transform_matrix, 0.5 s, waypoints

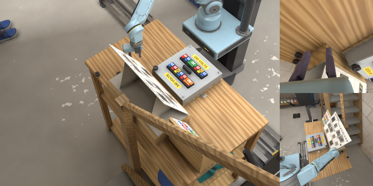R 617 38 80, 0 10 -99, -88 48 5, 39. Base. Camera 1253 1090 1613, -27 -47 -84, -81 59 -6
matrix: -0.480 -0.877 0.002 0.617 -0.873 0.477 0.104 0.038 -0.092 0.048 -0.995 0.080; gripper: 0.039
base: 0.000 0.000 0.000

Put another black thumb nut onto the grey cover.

matrix: 0.000 -1.000 0.007 0.688 -0.991 0.001 0.134 0.014 -0.134 -0.007 -0.991 0.044
